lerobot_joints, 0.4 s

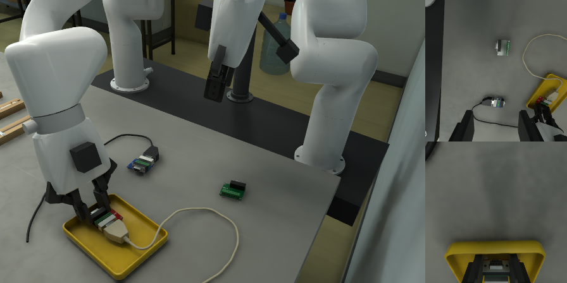R joints 39 34 -3 97 25 39 115, 556 80 836, 4 32 -95, -99 11 0, 30. L joints -32 -49 37 138 35 84 100, 346 192 1029, 5 -14 -99, 95 32 0, 52. Camera 819 479 1297, -69 -43 -58, -56 83 5
{"right_j1.pos": 39.1, "right_j2.pos": 33.6, "right_j3.pos": -3.2, "right_j4.pos": 96.9, "right_j5.pos": 24.9, "right_j6.pos": 38.9, "right_j7.pos": 115.0, "right_grip.pos": 33, "left_j1.pos": -32.0, "left_j2.pos": -49.4, "left_j3.pos": 37.0, "left_j4.pos": 138.0, "left_j5.pos": 35.5, "left_j6.pos": 84.2, "left_j7.pos": 99.6, "left_grip.pos": 58}

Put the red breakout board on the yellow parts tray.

{"right_j1.pos": 39.1, "right_j2.pos": 33.7, "right_j3.pos": -3.2, "right_j4.pos": 97.0, "right_j5.pos": 25.0, "right_j6.pos": 38.8, "right_j7.pos": 114.9, "right_grip.pos": 0, "left_j1.pos": -32.0, "left_j2.pos": -49.4, "left_j3.pos": 36.9, "left_j4.pos": 138.0, "left_j5.pos": 35.5, "left_j6.pos": 84.2, "left_j7.pos": 99.6, "left_grip.pos": 58}
